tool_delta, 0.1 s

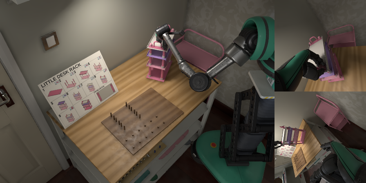R 773 897 1157, -86 13 -50, -26 72 64, 96, tips 15 -12 123, 21 106 124, 4 106 125, -13 107 122, -28 104 102. L 158 865 1158, 4 100 5, -11 6 -99, 7, tips 15 -36 123, 25 -57 125, 7 -59 125, -10 -43 56, -22 -42 51. Base. Camera 1152, -1 74 68, 100 1 0

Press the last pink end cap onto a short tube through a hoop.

R500500500t500500500 L500500499500500500493t503475489i497512496m499511495r501501500l500501500 B500500500
